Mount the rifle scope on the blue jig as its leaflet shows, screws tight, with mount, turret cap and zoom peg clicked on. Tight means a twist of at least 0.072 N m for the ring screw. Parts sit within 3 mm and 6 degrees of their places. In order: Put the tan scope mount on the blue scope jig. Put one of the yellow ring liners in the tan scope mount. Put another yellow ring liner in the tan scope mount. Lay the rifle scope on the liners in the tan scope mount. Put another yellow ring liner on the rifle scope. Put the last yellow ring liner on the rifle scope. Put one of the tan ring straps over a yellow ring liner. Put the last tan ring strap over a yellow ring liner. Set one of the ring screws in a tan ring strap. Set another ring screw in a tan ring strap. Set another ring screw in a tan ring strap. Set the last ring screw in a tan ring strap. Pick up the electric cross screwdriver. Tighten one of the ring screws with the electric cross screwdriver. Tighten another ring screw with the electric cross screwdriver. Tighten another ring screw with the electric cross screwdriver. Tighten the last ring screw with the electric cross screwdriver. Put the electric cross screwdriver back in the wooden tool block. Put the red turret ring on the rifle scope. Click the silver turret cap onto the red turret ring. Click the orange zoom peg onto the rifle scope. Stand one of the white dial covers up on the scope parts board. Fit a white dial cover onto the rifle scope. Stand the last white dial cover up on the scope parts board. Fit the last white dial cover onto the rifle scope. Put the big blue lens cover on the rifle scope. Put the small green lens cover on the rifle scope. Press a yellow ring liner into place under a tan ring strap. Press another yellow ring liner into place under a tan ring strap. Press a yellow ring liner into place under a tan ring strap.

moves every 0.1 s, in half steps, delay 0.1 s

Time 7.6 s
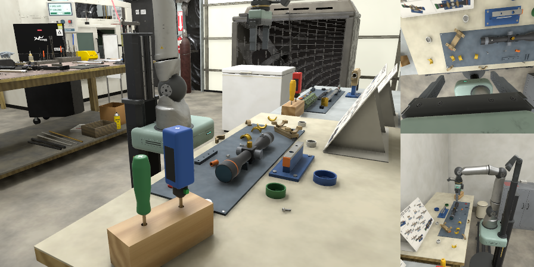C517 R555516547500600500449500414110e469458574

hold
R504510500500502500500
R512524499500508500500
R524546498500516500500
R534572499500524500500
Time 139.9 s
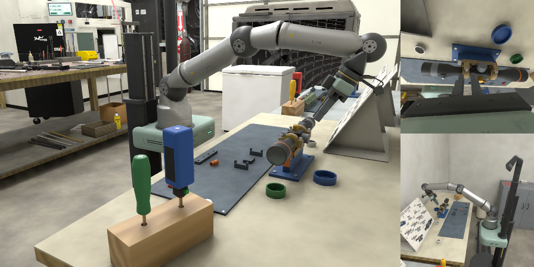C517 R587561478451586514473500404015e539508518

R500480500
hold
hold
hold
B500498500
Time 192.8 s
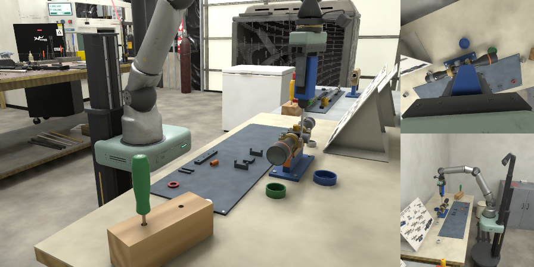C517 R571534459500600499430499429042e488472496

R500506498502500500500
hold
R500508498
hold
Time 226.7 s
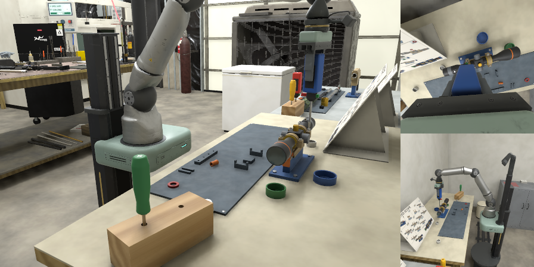C517 R583534480501600499433500426042e494473502

R500498500500500500500
hold
hold
hold
hold
hold
R500500500
hold
R500502500
hold
hold
R500500500
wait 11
R500498500
R500496500
R500494500
R500492500
hold
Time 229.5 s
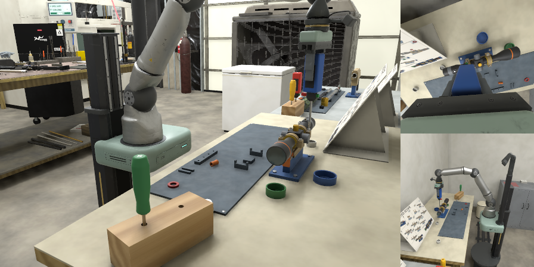C517 R583533480500600499433500426042e495473502

R500496500
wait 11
R498498502
hold
hold
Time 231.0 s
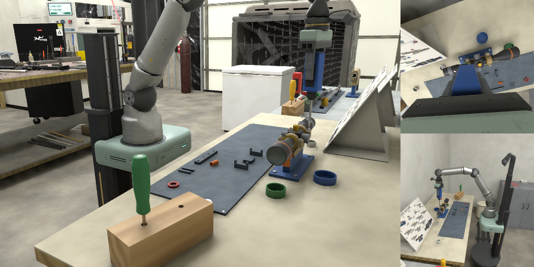C517 R583533480500600499433500426042e494473502

R500498500
hold
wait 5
R502498498502500502500
hold
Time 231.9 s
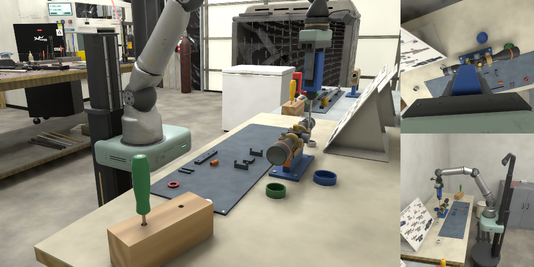C517 R582533480500600499433500426042e494473502

hold
hold
hold
hold
hold
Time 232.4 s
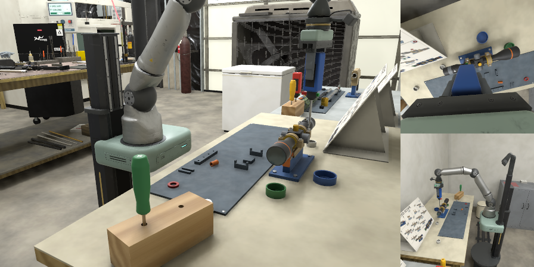C517 R583533480500600500433500426042e495474502

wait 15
R500500500
R500502500
R500502500
R500502500
hold
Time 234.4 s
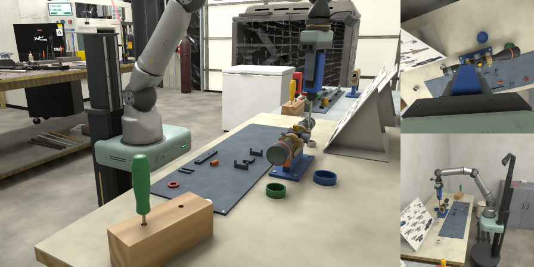C517 R583534480500600500433500426042e495474502

R500502500
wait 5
R500498500
hold
hold
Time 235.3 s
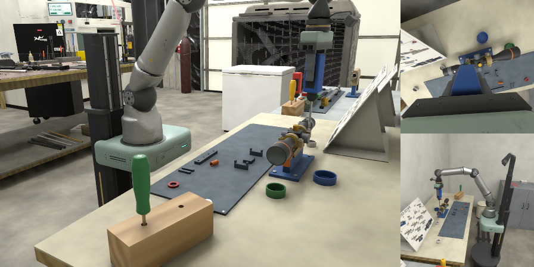C517 R583534480500600500433500426042e495474502

R500498500
hold
R500500500
R500504500
R500506500
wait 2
R500508500
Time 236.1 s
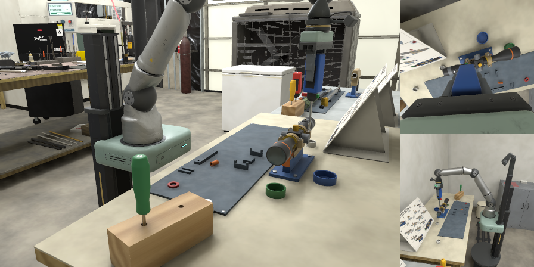C517 R583534480500600500433500426042e495474502

hold
hold
hold
R500506500
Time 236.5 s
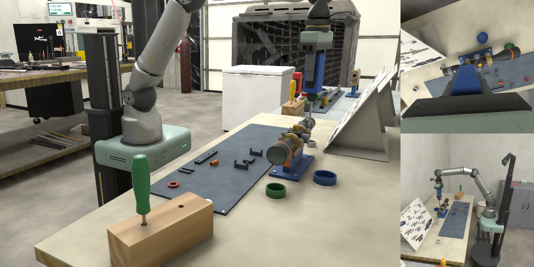C517 R583534480500600500433500426042e495474502

hold
hold
hold
R500508500
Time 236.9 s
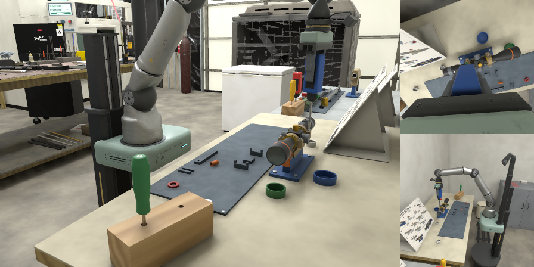C517 R583534480500600500433500426042e495474502

hold
hold
R502506500
hold
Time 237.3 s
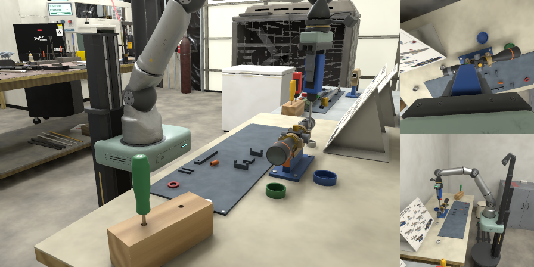C517 R583534480500600500433500426042e495474502

R500506500
hold
R500498500
hold
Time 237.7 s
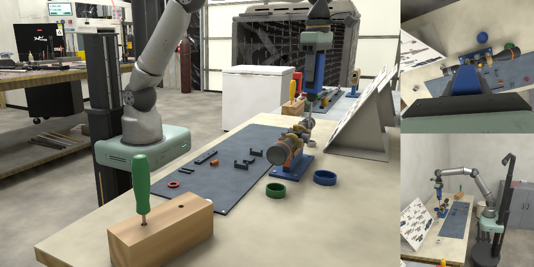C517 R583534480500600500433500426042e495474502

hold
R500498500
hold
R500500500
R500504500
R500508500
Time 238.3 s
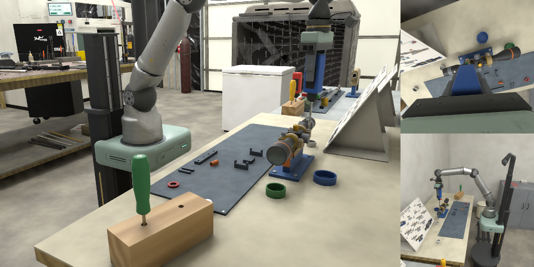C517 R583534480499600500433500426042e496474502

hold
hold
hold
hold
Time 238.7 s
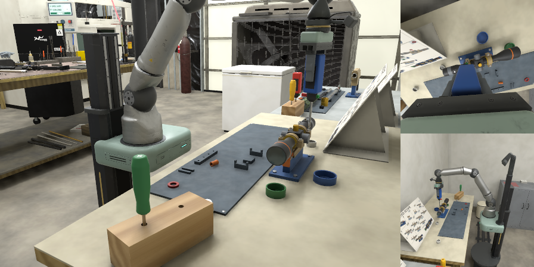C517 R583534480500600500433500426042e496474502

hold
hold
hold
hold
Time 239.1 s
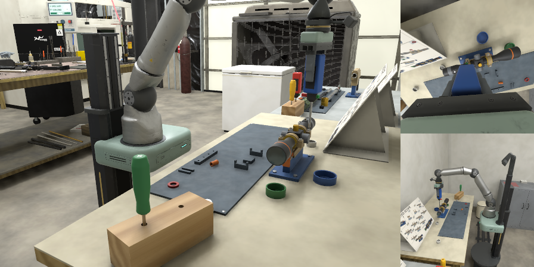C517 R583534480500600500433500426042e496474502

hold
hold
R500508500
hold
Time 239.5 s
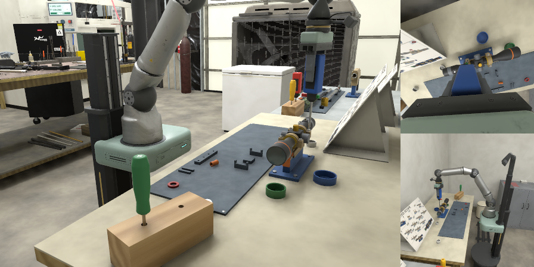C517 R583534480500600500433500426042e496474502

hold
hold
hold
hold
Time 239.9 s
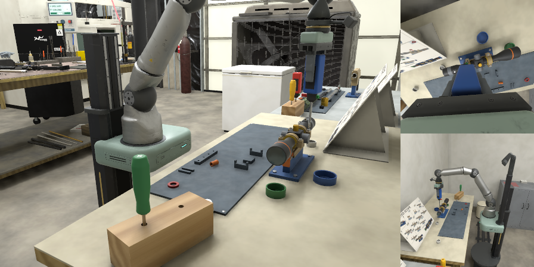C517 R583534480500600500433500426042e495474502

hold
hold
R500508500
hold
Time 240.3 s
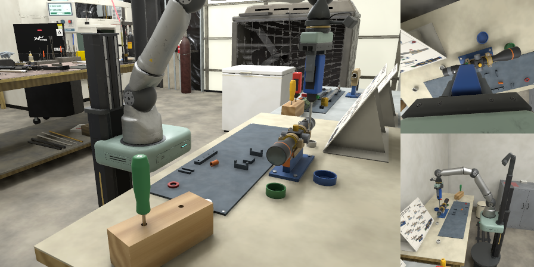C517 R583534480500600500433500426042e495474502

hold
hold
hold
hold
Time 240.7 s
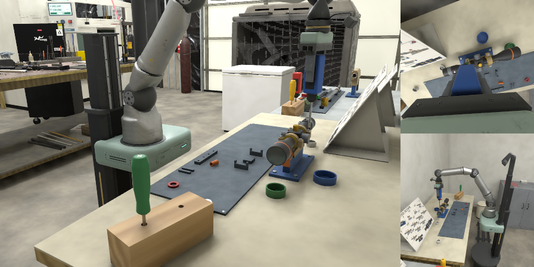C517 R583534480500600500433500426042e495474502

hold
R500508500
hold
hold
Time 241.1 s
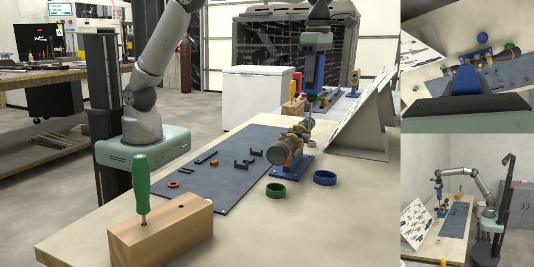C517 R583535480500600500433500426042e495474502

hold
hold
R500508500
hold
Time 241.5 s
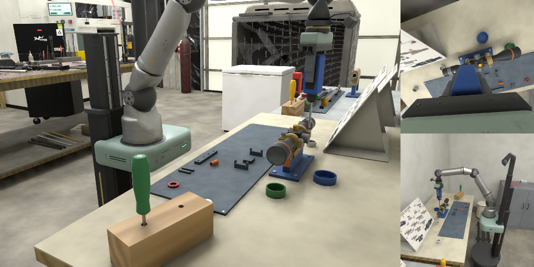C517 R583535480500600500433500426042e495474502

hold
hold
hold
R500508500
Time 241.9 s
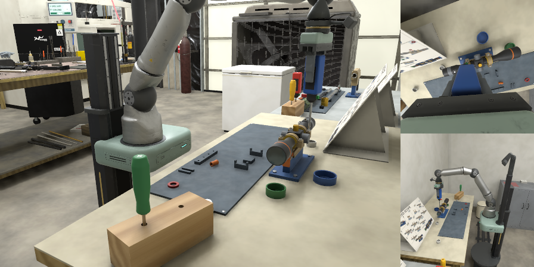C517 R583535480500600500433500426042e495474502

hold
hold
hold
R500508500
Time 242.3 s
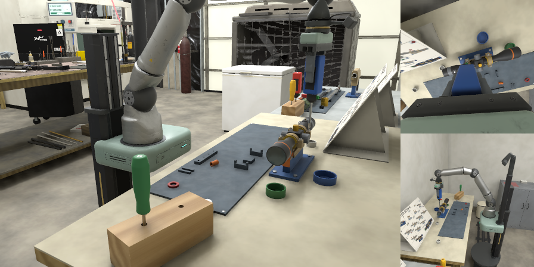C517 R583535480500600500433500426042e495474502

hold
hold
hold
hold
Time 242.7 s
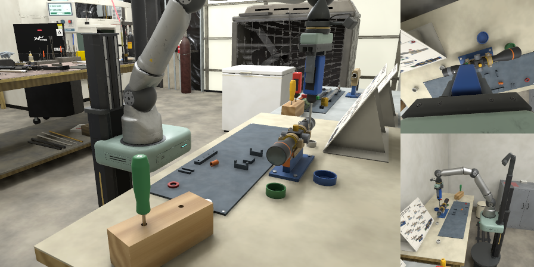C517 R583535480500600500433500426042e495474502

R500508500
hold
hold
hold
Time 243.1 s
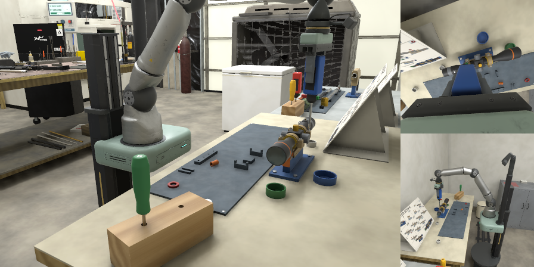C517 R583535480500600500433500426042e495474502

hold
hold
R500506500
hold
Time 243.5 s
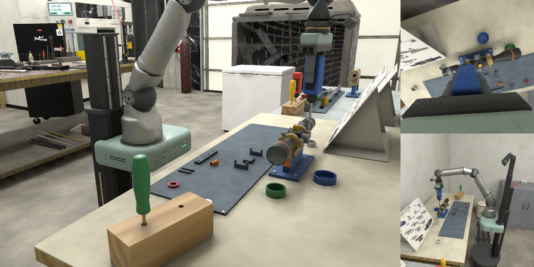C517 R583535480500600500435500424042e495474502

R500508498
R500498500500500500500
hold
hold
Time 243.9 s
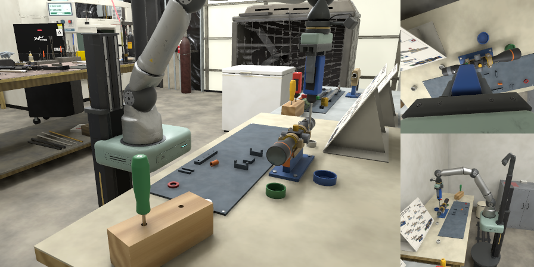C517 R583535480500600500435500424042e495474502

hold
hold
hold
hold
hold
R500496500
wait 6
R500482500
R498470500
R494460495
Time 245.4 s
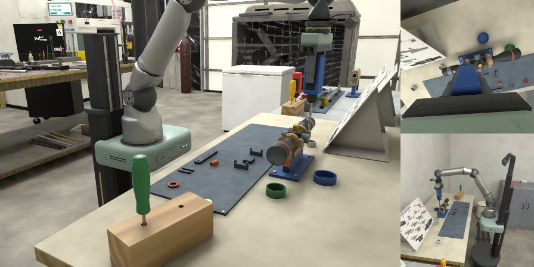C517 R583535480499600500435500424042e496474502

R487470487
R471468467
R448462449
R432474432500502500500
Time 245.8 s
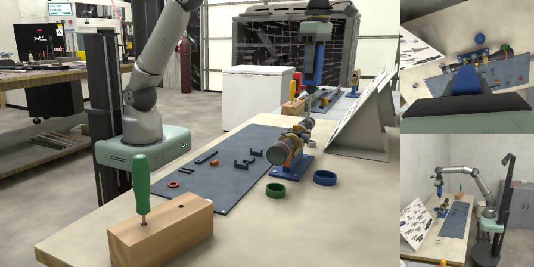C517 R580527476500600500434500424042e493472502

R423490419
R418500412500502500500
R416504412500504500500
R416508412
